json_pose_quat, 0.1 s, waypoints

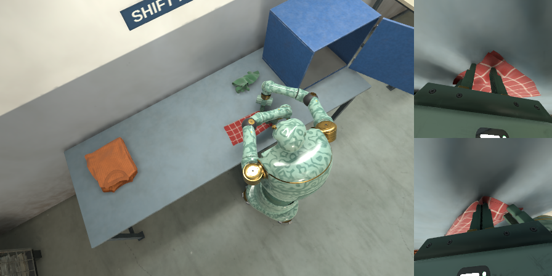R 514 -133 21, -32 36 -88, -74 -67 -1, 2. L 428 -135 16, 33 27 -90, -53 85 6, 32. Base. Camera -107 479 1547, 39 -9 -92, -47 -87 -11
{"right": {"position": [0.514, -0.133, 0.021], "rotation": [0.104, -0.886, 0.393, 0.224], "gripper": 0.002}, "left": {"position": [0.428, -0.135, 0.016], "rotation": [0.202, -0.262, 0.940, 0.087], "gripper": 0.032}, "base": [0.000, 0.000, 0.000]}

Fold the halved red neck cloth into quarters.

{"right": {"position": [0.513, -0.133, 0.021], "rotation": [0.103, -0.886, 0.392, 0.227], "gripper": 0.000}, "left": {"position": [0.427, -0.130, 0.014], "rotation": [0.202, -0.259, 0.941, 0.084], "gripper": 0.022}, "base": [0.000, -0.001, 0.000]}
